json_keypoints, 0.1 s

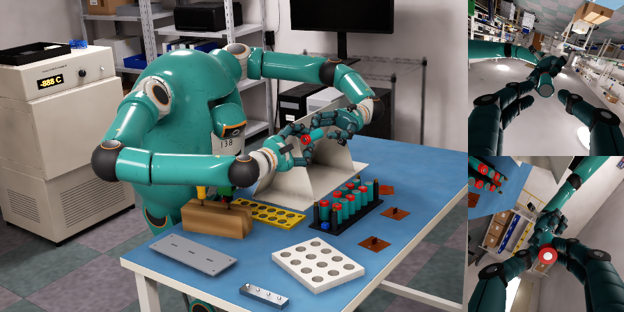R 476 -190 297, 21 98 0, -56 12 82, 16, tips 0 -17 145, 12 16 146, -12 17 146. L 492 -115 297, -22 -98 2, 94 -21 -25, 32, tips 0 25 146, 12 -24 147, -12 -24 147. Base. Camera 1053 -1454 793, -50 79 -35, 86 50 -8
{"right": {"points": [450.9, -307.7, 296.9, 486.1, -192.5, 281.9, 465.9, -188.2, 311.5], "thumb": [0.0, -16.8, 145.0], "index": [11.5, 15.7, 146.3], "middle": [-11.5, 17.1, 146.2]}, "left": {"points": [518.2, 2.5, 295.1, 516.8, -120.1, 291.0, 467.9, -109.1, 303.9], "thumb": [0.0, 24.8, 145.9], "index": [11.5, -24.0, 146.9], "middle": [-11.5, -24.1, 146.8]}, "base": [0.0, 0.0, 0.000]}

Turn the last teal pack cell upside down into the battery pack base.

{"right": {"points": [450.8, -307.7, 297.3, 481.9, -191.7, 288.3, 469.9, -189.1, 305.9], "thumb": [0.0, -0.8, 138.4], "index": [11.5, 3.9, 142.2], "middle": [-11.5, 4.2, 141.2]}, "left": {"points": [516.7, -9.6, 294.8, 513.9, -132.0, 291.2, 467.1, -121.3, 303.8], "thumb": [0.0, 23.7, 145.7], "index": [11.5, -22.8, 146.8], "middle": [-11.5, -22.9, 146.7]}}
